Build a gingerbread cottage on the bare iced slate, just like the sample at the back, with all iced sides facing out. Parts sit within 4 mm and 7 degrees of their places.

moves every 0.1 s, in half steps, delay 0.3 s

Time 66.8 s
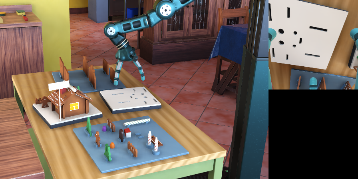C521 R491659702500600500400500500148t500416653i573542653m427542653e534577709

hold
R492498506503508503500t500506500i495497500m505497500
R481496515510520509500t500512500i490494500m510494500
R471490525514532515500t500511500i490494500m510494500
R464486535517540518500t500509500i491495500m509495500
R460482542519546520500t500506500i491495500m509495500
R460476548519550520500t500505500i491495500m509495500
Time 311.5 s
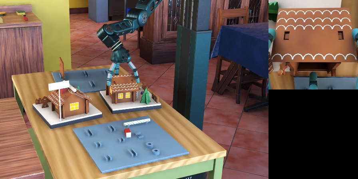C521 R486665708505599489402507518139t500417652i573542652m442534656e504599770

R499502502t498511503i491488504
R498506506500502500500t498510503i491488504
R500508508t498510503i491488504
R498506506t498510503i491488504
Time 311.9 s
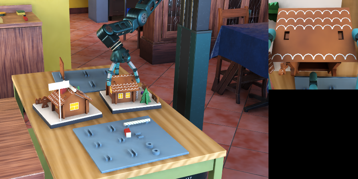C521 R486665708505599489402507519139t500417652i573542652m442534656e504599770

R499504504t498510503i491488504
Rt498510503i491488504
Rt498510503i491488504
Rt498510503i491488504
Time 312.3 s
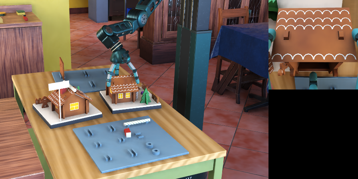C521 R486666709505599489402507520139t500417652i573542652m442534656e504600771

Rt498510503i491488504
Rt499505501i495494502
R500500500t500500499i500500501
Rt500499500i501500500m499501500
Rt500498500i501501500m498501500
Rt500498501i501501500m497502501
Rt500498500i502501499
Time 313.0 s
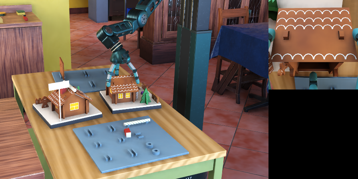C521 R486666709505599489402507520141t500416652i574543651m442534656e504600772

Rt500493497i506503496m488507496
Rt500491495i506504495m484509492
Rt500493496i504502497m484509492
Rm489506494
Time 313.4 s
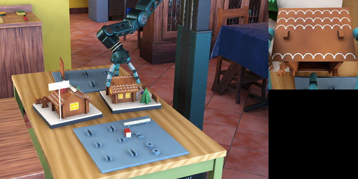C521 R486666709505599489402507520147t500413652i576544651m438536657e504600771

Rt500500499
Rt500501500m497502498
hold
Rt500501500
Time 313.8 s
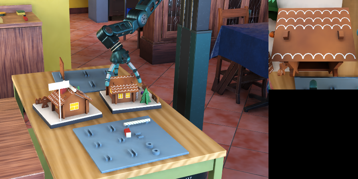C521 R486666709505599489402507520148t500405648i581546647m422545649e504600771

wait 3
R499478502t500501500i499500500m501500500
R496458507498500501500t500504502i495497503m505497503
R476452509485496508500t500500501i501500500m499500500
R453452511472494516500t500503501i496498502m504498502
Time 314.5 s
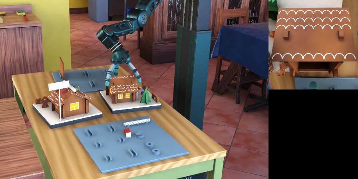C521 R486666709505599489402507520148t500407647i580546647m420546648e504600772

R433452521463492526500t500499499i502501499m498501499
R423454533463490532500
R419460544466490536500i502501499
R418466550471492539500t500499500
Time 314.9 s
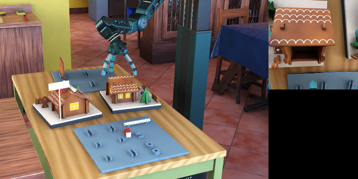C521 R478655711496597474401500516148t500409649i578545649m422545649e504607777

R420472555479492542500
R421476559485492541500
R422482564490492541500
R423486566493492542500
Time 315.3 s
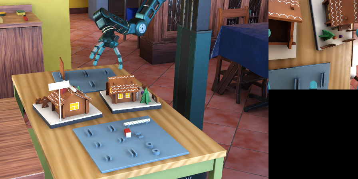C521 R460646720473583451404476512148t500408648i580546648m421546648e504617790

R426492569499490544500
R429496574504490543500
R431500575510492543500
R433506576516492545500
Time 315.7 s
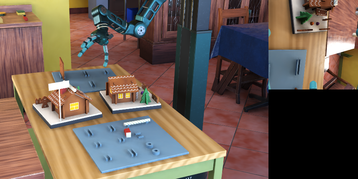C521 R442642734453567443415447508148t500408648i580546648m420546648e504622800

R434510578520490544500
R438516579525488541500
R440520580530488539500
R442526579536488538500
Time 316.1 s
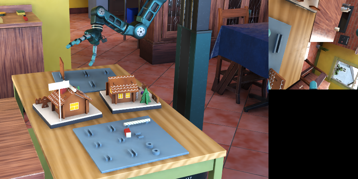C521 R427642751437554444437422496148t500408648i580546648m420546648e505625808

R445530577541488536500
R450534573544488532500
R456538568546488527500
R460540563549488524500
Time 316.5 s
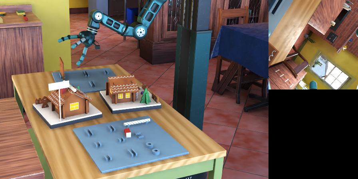C521 R413647769428547449464412470148t500408648i580546648m420546648e506627814

R464542556550488520500
R468546549552488516500
R473544542550488513500
R477542533547490510500
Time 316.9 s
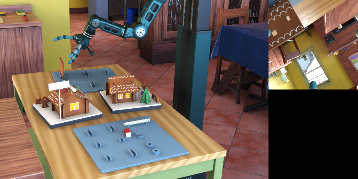C521 R403655785424549458485424437148t500408648i580546648m420546648e506628817

R483534520538492505500
R489524509526494504500
R494512505514498502500
hold
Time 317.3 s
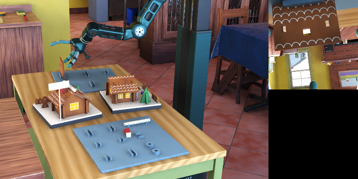C521 R398665794423556470498451413148t500408648i580546648m420546648e505627816

hold
R489508496
R479516494
R477516493502500501500
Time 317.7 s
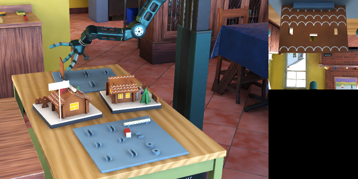C521 R397667795422558474500459409148t500408648i580546648m420546648e504626815

R481514492
R489508495
hold
hold
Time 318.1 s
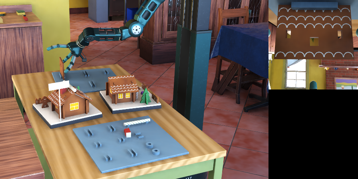C521 R393670794422558475500460408148t500408648i580546648m420546648e500623814

hold
hold
Rt500506504i495497503m505497503
Rt500512504i491495504m510495504
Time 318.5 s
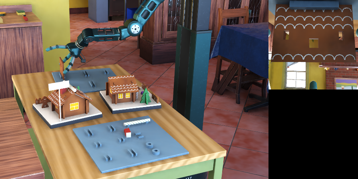C521 R392671793422557475500460408148t500408648i580546648m420546648e499622813

Rt500512504i490494504m510494504
Rt500507501i496498501m504498501
Rt500497499i499499501m499501500
Rt500500501i494497503m503498502
Rt500502502i492495504m505497503
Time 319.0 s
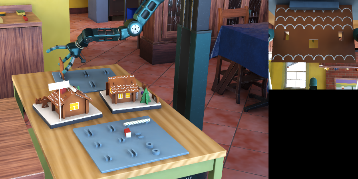C521 R392671793422558475500460408148t500417652i574543651m429541652e499622813

Rt500509503i486492505m513492504
Rt500514504i488493504
hold
Rt500512503
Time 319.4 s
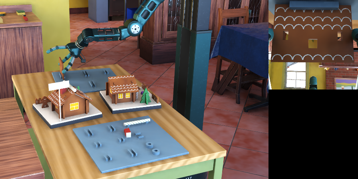C521 R392671793422558475500460408148t500415652i572542652m432539654e499622813

Ri488493504
Ri487492504
hold
hold
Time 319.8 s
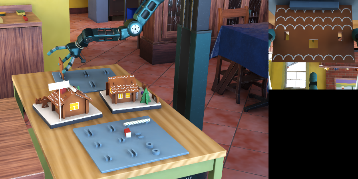C521 R392671793422558475500460408140t500418652i573542652m441534656e499622813

R501480498
R500462494502498499500
R502462467508484494500
R507470437516470488500
R519472418521464486500
R536472411522462484500
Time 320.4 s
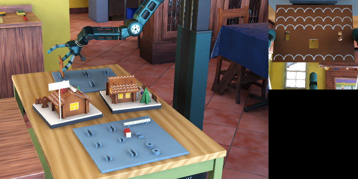C521 R392667793423558475500460408140t500418652i573542652m441534656e499622813

R550472411522462484500
R557474415519464485500
R565478419519466487500
R570482423518468489500
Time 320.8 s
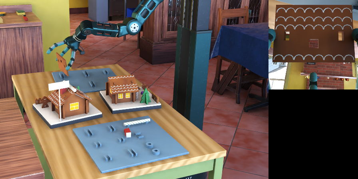C521 R396661776437570466521473406140t500418652i573542652m441534656e497619807

R573484426517470491500
R576484429517470491500
R580486430517470491500
R581488433516470490500
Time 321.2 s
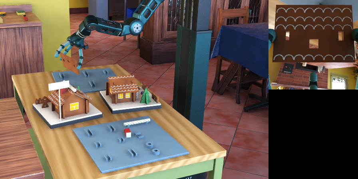C521 R411656758454581463542483411140t500418652i573542652m441534656e500618799

R583490435516472490500
R584492438517472491500
R586494439517470491500
R588496439517468491500
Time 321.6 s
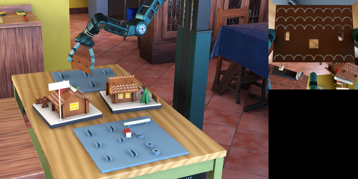C521 R429653742468588465561491421140t500418652i573542652m441534656e505618792

R589498444519468491500
R590502446519468491500
R591508449519466491500
R592512451521464492500
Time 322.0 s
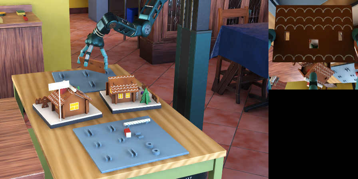C521 R448652729481594472577496436140t500418652i573542652m441534656e511616784

R591520457523462493500
R585526463523462493500
R565524474519468493500
R542520486512478495500
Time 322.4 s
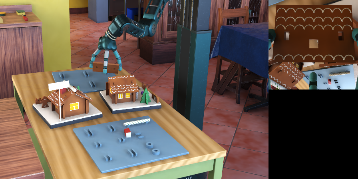C521 R469654718493598484590500457140t500418652i573542652m441534656e518614776

R520510496505488497500
R504502499
hold
hold
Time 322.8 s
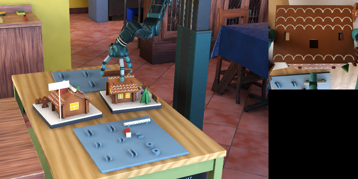C521 R483659712499600498598500480140t500418652i573542652m441534656e524612771

R500500500503496490500
R501502498507490483500
R499502498507486483500
R499502498505488485500
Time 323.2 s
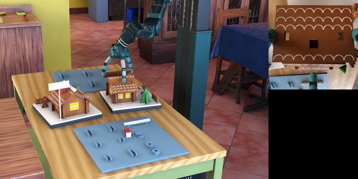C521 R484660712500600498598500482140t500418652i573542652m441534656e524612771

R501504498503494490500
R501504498501498496500
R502502499
R504500501
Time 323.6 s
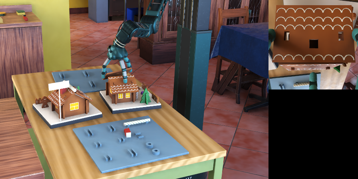C521 R484660711512599503599488490140t500418652i573542652m441534656e520608768

R504500501
R504502501
R502502499499502502500
R502502499498504506500
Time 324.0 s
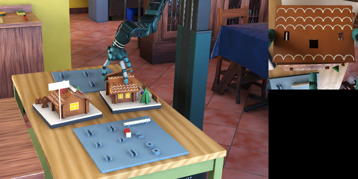C521 R485661711514599504599487491140t500418652i573542652m441534656e520607768

R501504496497506510500
R498508493496508511500
R498508493497506510500
R499504496498506508500
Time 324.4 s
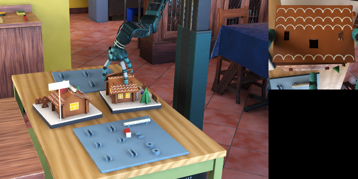C521 R485661711512599503599489489140t500418652i573542652m441534656e521608768

R499502498
R500502500499502502500
R502500501
R504500501499500502500
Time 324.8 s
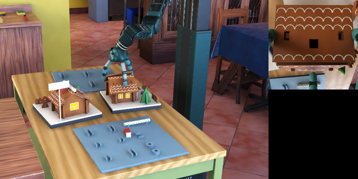C521 R485663710505600500599495485140t500418652i573542652m441534656e523609768

R504500501
R504500501499502502500
R500500500499504504500
R497500497498504506500
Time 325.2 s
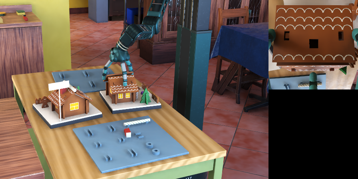C521 R485663710503600500599497484140t500418652i573542652m441534656e524609769

hold
hold
hold
R501504498
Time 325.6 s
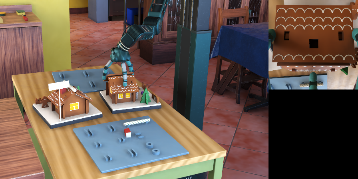C521 R485663709501600499598499481140t500418652i573542652m441534656e524610769

R500508494498502499500
R502508494
R501506496
hold
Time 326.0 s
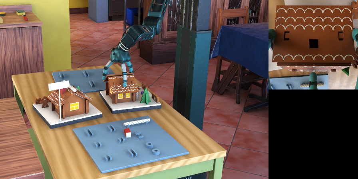C521 R485664709500600498598499481140t500418652i573542652m441534656e524610769

hold
Rt500508502i490495503
Rt500503501i497498501
Rt500499500i501500500m499500500
R500500500m499501500
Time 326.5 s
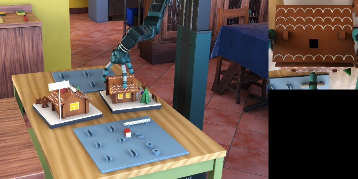C521 R485665708500600498598499480140t500418652i573542651m441534656e524609768

Rt500498500i501501500m498501500
Rt500498500i501501500m497502500
Rt500495499i504502498m492505499
Rt500490495i508504495m484509494
Rt500493496i506503496m484509493
Rt500496497i502501498
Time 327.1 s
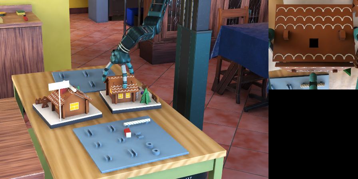C521 R485665708500600498598499480145t500415652i576544651m439535656e524609768

Rm493504496
hold
hold
hold
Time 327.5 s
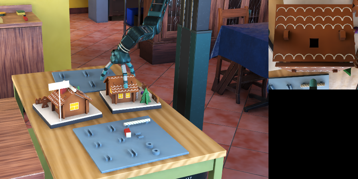C521 R485665708500600498598499480148t500407648i582547647m423544650e524609768

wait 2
R500478500t500509505i496498503m505497503
R497456503t500514505i491495505m510494504
R485446521500504500500t500514504i490494505m510494504
R473446542500508500500i490494503m508495502
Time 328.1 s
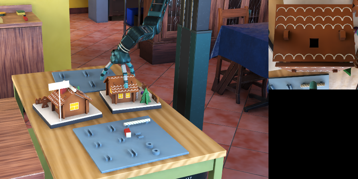C521 R485665708500600498598499480148t500407647i580546647m420546648e524609768

R460454563500510500500t500502500i492495501m508495501
R449462576502512501500i490494500m511494500
R445474584502512499500t500502500i490494500m511494500
R444484585502510499500t500507500i489494500m511494500
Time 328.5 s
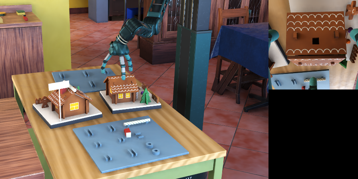C521 R482654712500600497597499478144t500421652i571541652m430540652e523611770

R442492587502508501500t500510500i489494500m511494500
R442496587502508501500t500510500i489494500m511494500
R444502587502508501500t500509500i489494500m511494500
R444506587500508500500t500508500i489494500m511494500
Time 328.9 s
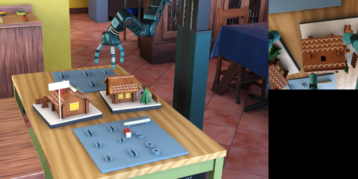C521 R471648730500600498595499469123t500424653i559534652m442533652e518616779

R443510585500508500500t500509500i489494500m511494500
R443512585502508501500t500509500i489494500m510494500
R444514585502508501500t500510500i490494500m510494500
R444516585502508501500t500510500i490494500m510494500
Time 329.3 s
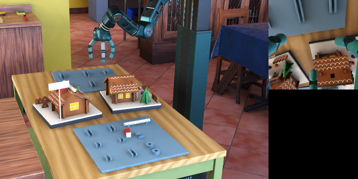C521 R458648750500600498593499464096t500436653i546526652m455526652e513621789

R444518585502508501500t500510500i490494500m510494500
R444522585500508500500t500512500i490494500m510494500
R444524585500508500500t500512500i490494500m509495500
R444524585502508501500t500512500i496497500m504498500
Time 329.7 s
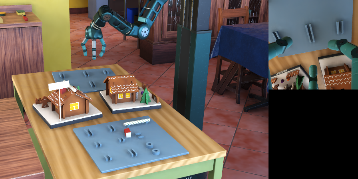C521 R446651769500600499591499458070t500448653i534520652m467519652e508623799

R445526584501508502500t500512500i496498500m503498500
R446528582501508502500t500512500
R446532582500510500500t500502499i496498499m504498499
R446534582500510500500t500504498i491495497m509495497
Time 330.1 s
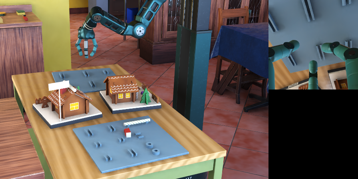C521 R434657788501600499588499453044t500462653i523513653m477513652e503624808

R449538576501510502500t500504500i499500500m501500500
R454538569501510502500t500505499i497498499m502499499
R465532552502510501500t500508498i494497497m505497497
R477524535501508502500t500501501i503502501m497502501
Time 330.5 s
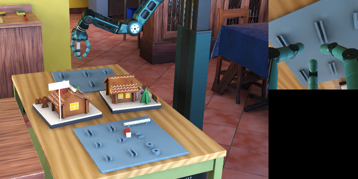C521 R422664806501600499585499447033t500471652i519511652m481511652e497622815

R491514516
R499504504
hold
hold
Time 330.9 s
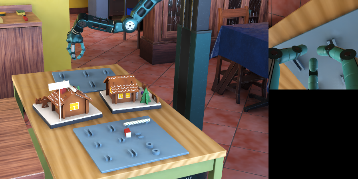C521 R414671818501600500581499441021t500478651i515508650m485509650e492619819

B499500502
B495500508
B489500518
B482500528
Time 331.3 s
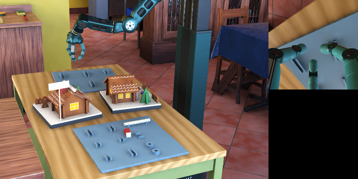C521 R413671819500600500580500441032t500476653i521512652m479512652e493619820

R504496499 B476499537
R504496499500500500500 B471499545
B467498551
R500498500 B463498558
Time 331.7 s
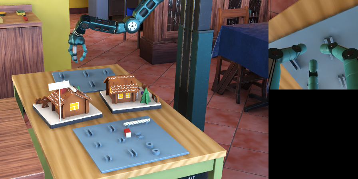C521 R418672813500600500583500445032t500476653i521512652m479512652e498619818

R501500498 B459498564
B455497569
B452497575
B450496577
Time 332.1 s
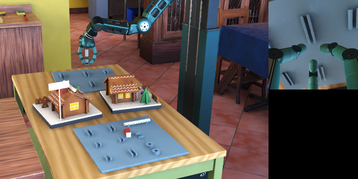C521 R437671797500600500591500458032t500476653i521512652m479512652e514619814

B449496579
R500500500 B448496579
B449496578
B449496578
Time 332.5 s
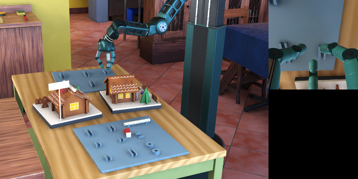C521 R467671779500600500598500480032t500476653i521512652m479512652e538619814

B451496576
B453496572
B456497568
B459497562
